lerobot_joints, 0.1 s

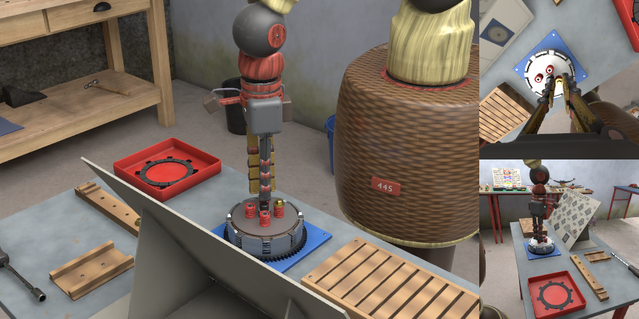R joints 17 7 40 106 0 27 -150, 453 -129 97, -1 0 -100, -73 -68 1, 16. Torso joints 271. Camera 1154 331 620, -71 -51 -49, -57 82 -3
{"j1.pos": 17.1, "j2.pos": 6.8, "j3.pos": 40.1, "j4.pos": 106.5, "j5.pos": 0.1, "j6.pos": 27.0, "j7.pos": -150.3, "grip.pos": 12, "t1.pos": 271.4}

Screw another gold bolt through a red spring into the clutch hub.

{"j1.pos": 17.0, "j2.pos": 6.9, "j3.pos": 40.1, "j4.pos": 106.4, "j5.pos": 0.0, "j6.pos": 27.0, "j7.pos": -150.2, "grip.pos": 0, "t1.pos": 271.4}
